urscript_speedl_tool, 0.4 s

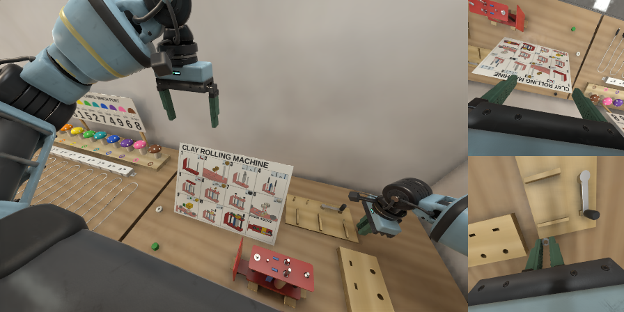R 446 547 245, -1 100 1, 29 -1 96, 14. L -103 182 355, 0 100 0, -95 0 31, 110. Base. Camera 617, 0 65 76, 100 0 0

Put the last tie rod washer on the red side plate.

speedl(in_tool([0.000, 0.000, 0.000, 0.00, 0.00, 0.00]), a=5) # right
rq_move(239) # right
speedl(in_tool([0.000, 0.000, 0.000, 0.00, 0.00, 0.00]), a=5) # left
rq_move(0) # left
set_base([-0.030, 0.049, -0.301])
